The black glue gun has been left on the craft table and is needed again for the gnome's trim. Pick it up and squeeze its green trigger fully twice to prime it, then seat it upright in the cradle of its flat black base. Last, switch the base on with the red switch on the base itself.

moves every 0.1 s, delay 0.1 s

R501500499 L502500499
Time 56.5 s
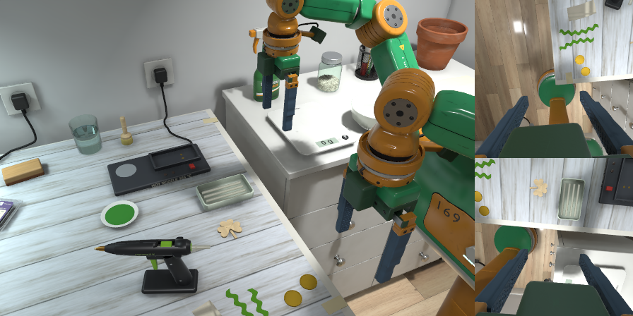C538 R517611428500600500462500592080e565566438 L539608339500600499462501592080e584562318

Re497504503
Re495509507
Re493512510 L501500500
Re492513510
R500500499500500501500 L501501499500500501500
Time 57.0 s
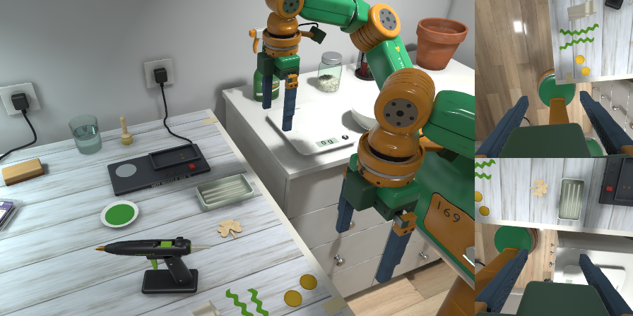C538 R517611428500600500462500592080e562570442 L539608339500600499462501592080e583562318

R498501498499500503500 L501502498501501502500
R493503496498501507500 L500503497502503505500
R486505495498501512500 L499505497504505508500
R480507494497501516500 L497507496505507511500
R477508493496502518500 L497507495506508513500e515498471
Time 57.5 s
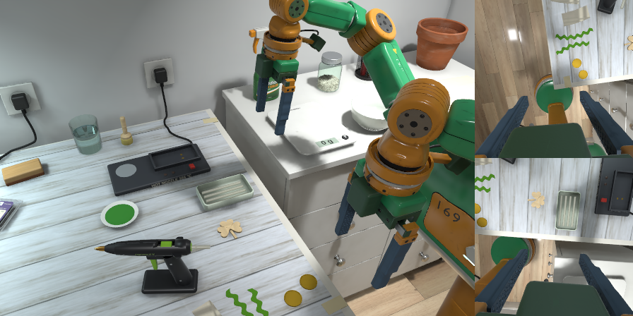C538 R511613426484599497463497593080e564574446 L538610338490599504469493595080e589560311

R475508492495502519500 L497507495506508513500e514501469
R475507491496502519500 L496507496506508513500
R475507491496502520500 L496508496505508513500
R475507491496502520500 L497508496505508513500
R475507490496502519500e501522510 L497507496506508513500
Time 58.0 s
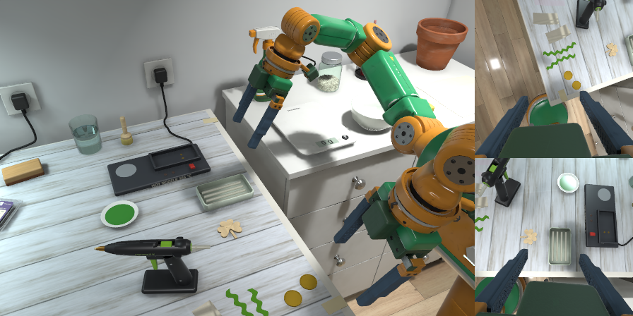C538 R497617422451587491469493595080e566585453 L535614335468593517487478597080e597561297

R476507489497502519500e502519508 L497506495506508513500
R476506487497502520500 L497507495506509513500
R476506485497502520500 L497507496505509513500e509518474
R476507483497503519500 L498506496505508513500
R476507481498503519500 L497506496506508513500
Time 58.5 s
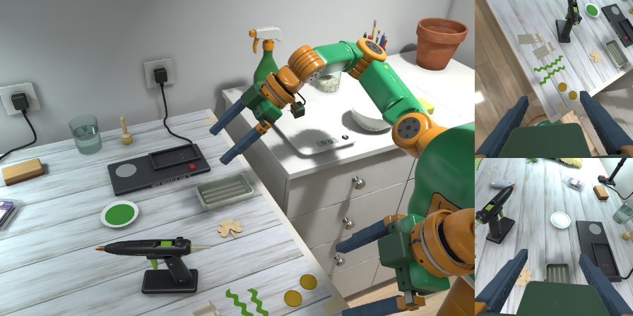C538 R482622414422562489477489597080e565593456 L532618333449579534511467594080e603569283

R476508473499503518500 L498506496506508513500
R477508467500504518500e456559486 L498506496506508513500
R481508462501506514500e448574466 L498506496505507512500
R487506455503507508500e446563445 L498505496505507512500
R496504448506508501500e448539431 L498505496505508513500
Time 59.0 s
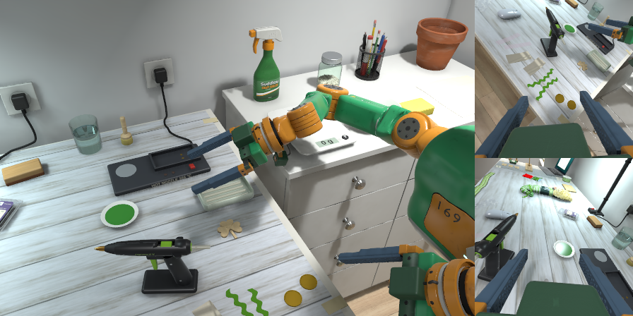C538 R472625394410543497489483598080e544620443 L530622331439562549532463587080e609580273

R504502445508507496500e456516424 L498505496506508513500e507532484
R508501448508506493500 L499505496506507512500e506532487
R508501456507505492500 L500504497505506510500e506529490
R507502462506504493500e486478455 L500502499504506509500e503533492
R504502471505503495500e490472469 L500502501503506508500e499539493
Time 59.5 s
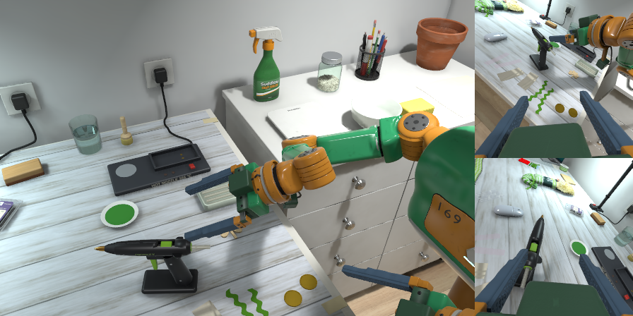C538 R475626372415552512496471596080e528620409 L529624330436546561549463579080e612596267

R501502481503503496500e495479479 L500502502502504506500e497541496
R500504486502502497500e499492490 L500502499501502504500e498539500
R499504488501501497500e501497483 L500501498e497532501
R499504487502501497500 L500501498501500502500e498525503
R498504491 L500500501501501502500e496525504
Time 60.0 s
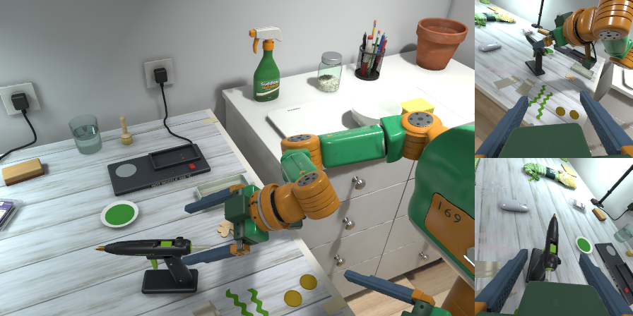C538 R475628363419556520499466594080e527614398 L529625329435540565554465576080e612614267

R496504497500500499500 L500500501501501502500e495529506
L500500500e495523506
R499501502 Le498511503
L501499501
hold
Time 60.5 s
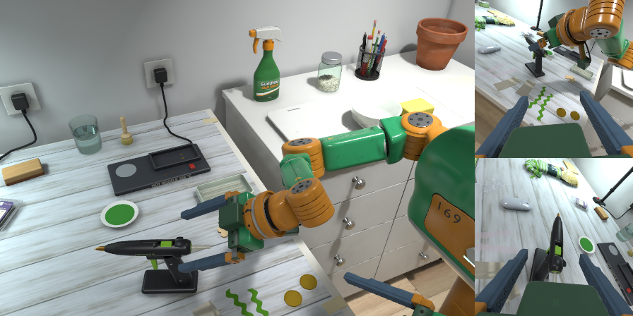C538 R473629362420557520499466594080e528614397 L529625328435539565555465576080e610622269

hold
hold
R501500501
R502500502 L502499502
hold
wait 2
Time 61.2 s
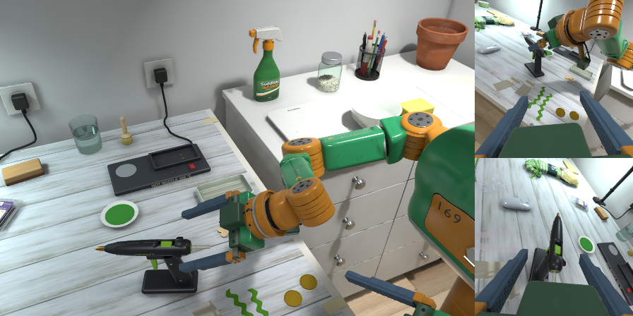C538 R474629363420557520499466594080e528614398 L529625329435539565556465576080e610622269

R497503502
R492506504
R485511506
R480515508500500500484
R477517510
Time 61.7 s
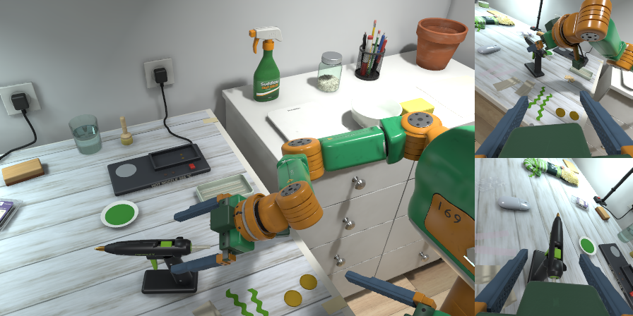C538 R468633364420557520499465594070e528615399 L529625329435539565555465576080e610622269

R477517510
R480515509499500501500
R484513507
R489509505
R494504503
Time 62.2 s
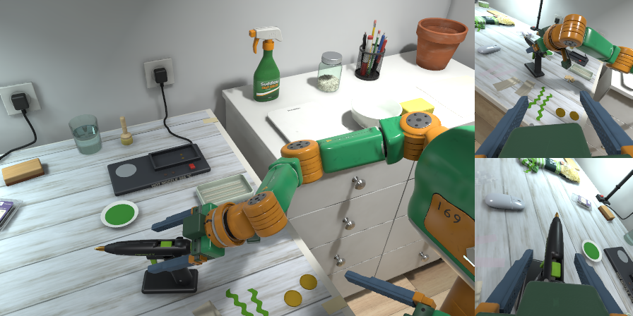C538 R457641368420557520499466594064e528618401 L529625329435539565555465576080e610622269

hold
hold
R501500501500501500460
R501500501500501500460
R501500501500500500460
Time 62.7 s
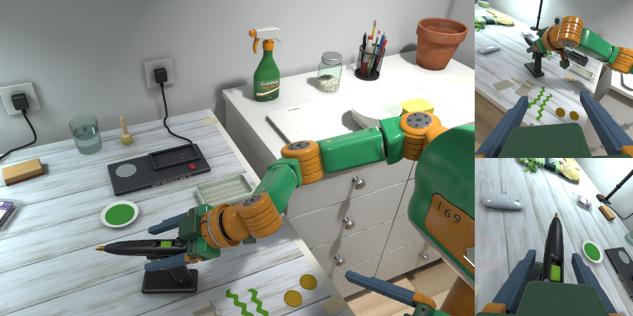C538 R457641368420557520500466594034e528618400 L529625329435539565555465576080e610622269

R501500501500500500466
R501500501
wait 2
R501496500 L499501503
R501490501500499500500 L497501507
R504478502500497501500 L493502516
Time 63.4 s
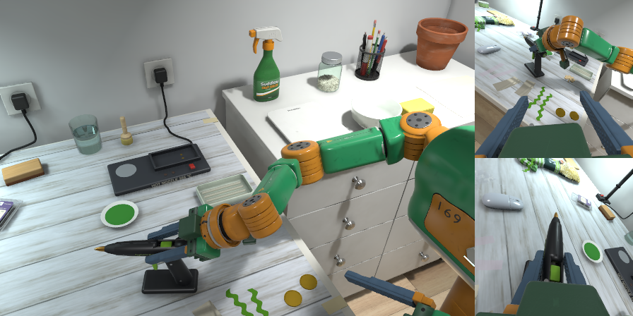C538 R457640368420557520500466594031e528617400 L529625329435539565555465576080e609622269

R507468504500494501500 L489504525
R512471507500490500500 L485504531500500501500
R516480510500485500500 L484505534
R518489512500483500500 L483506536
R519494512500483500500e508500541 L483506536500500501500
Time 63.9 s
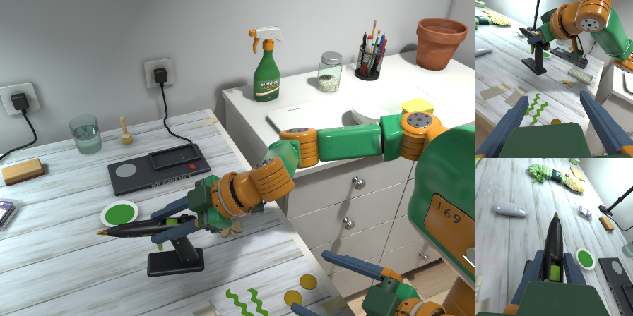C538 R462628371418556505483466593031e528615414 L521627343435538565556466576080e593627276

R520497511500483500500 L482506535
R520498511500483500500 L483505534
R520498511500483500500 L483505534
R521498510500482500500 L483506534500500501500
R521497510500482500500 L482506534
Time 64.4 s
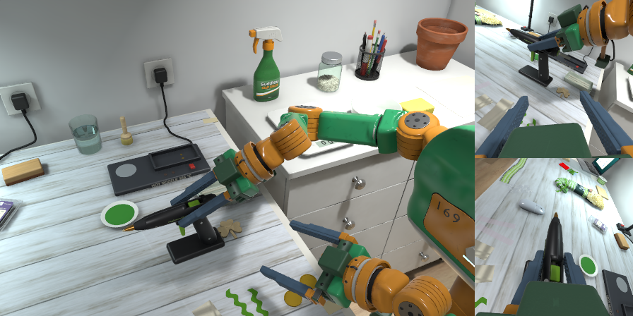C538 R472627377420556480456466583031e536614435 L510631362435538565556466576080e579630289

R521497510500482500500 L482506533
R521497510500482500500 L482506532
R521497510500483500500 L482506530
R519497509500485500500 L483506526500500501500
R516497507500488500500 L486506520
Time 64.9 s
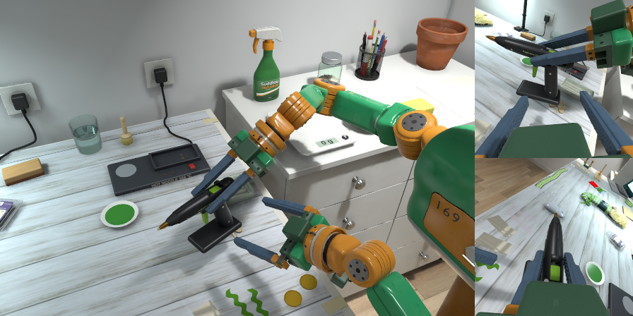C538 R482626383430556456432467565031e551607451 L500634379435538566556466575080e570630304

R511497504500492500500 L491504512
R506498501 L495502505
R503499500
R502499499500499501500
hold
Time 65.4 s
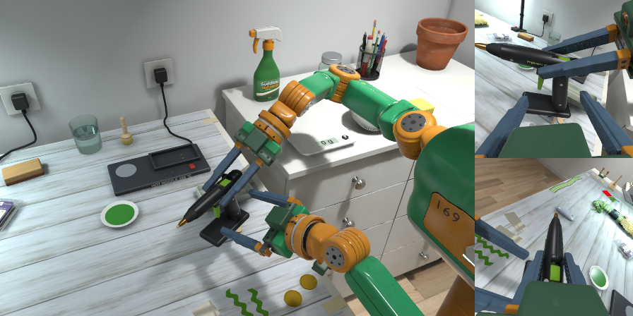C538 R485625385435556449426467558031e555605453 L496636384435538566557467575080e568629308

R502499500500500500500
hold
hold
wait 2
R502499499 L502500499
R502499498 L502500498
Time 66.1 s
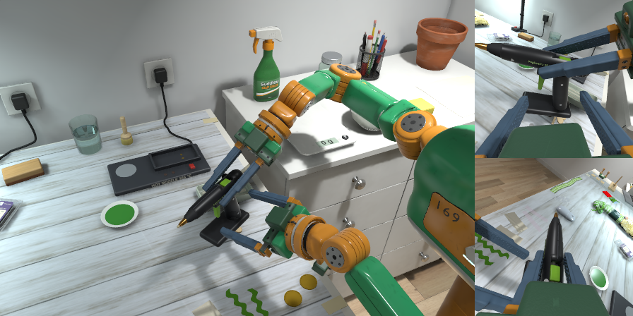C538 R485625385435556449426467558031e555605453 L496636383435538566557467575080e568629308

hold
L502499499
hold
hold
L496501504
L490503509
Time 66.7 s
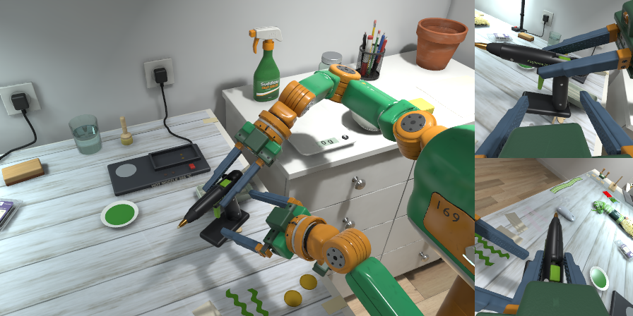C538 R486625384435556449426467558031e555605453 L496636383435538566557467575080e568629308

L484505515
L481506519
L484505516e492485521
L490503510500499500482e493486515
L496501504e496491508
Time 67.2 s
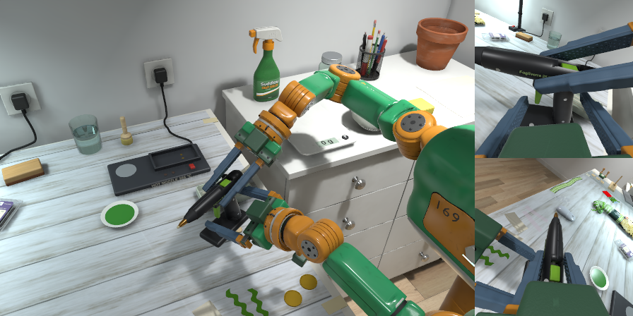C538 R485625385435556449426467558031e555605453 L487639391435538566557467575080e564623318

L501499502500500500474e498495504
L503498501e499496501
L503499501500500500490e499496501
L504498502500500500490e499497501
L504498502500500501490e499498501
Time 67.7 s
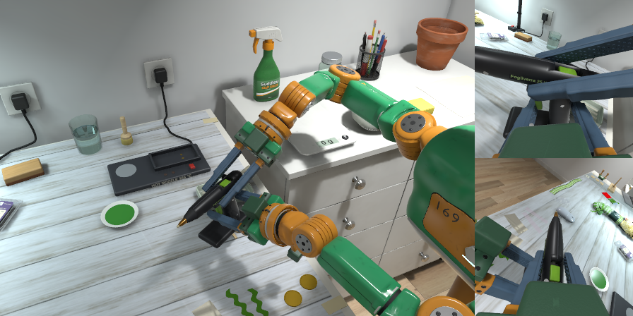C538 R485625384435556449426467558031e555605453 L487639393435538566556466575046e563621319

L504498501500500501490e500500501
L503499500499500501490
L502499500499500500490
L502499500499500500490
hold
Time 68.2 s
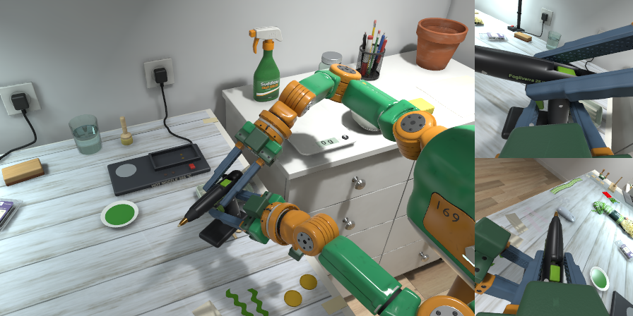C538 R486625384435556449426467558031e555605453 L487639393435538566556466575042e563621319

L502499499499500501510
L501499498
L500500497500500501519
L500500497
L500501496
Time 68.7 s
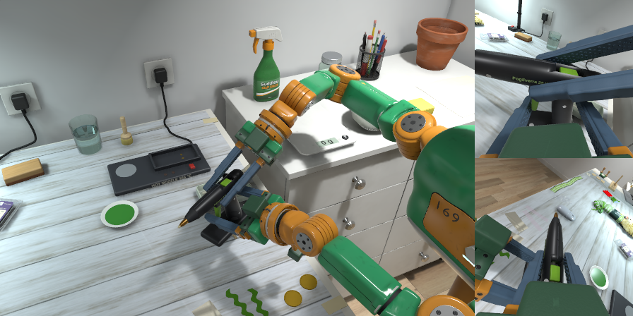C538 R485625384435556449426467558031e555605453 L486639392435538566557467575066e563621318

L500500497
hold
hold
hold
L504499501500500500482
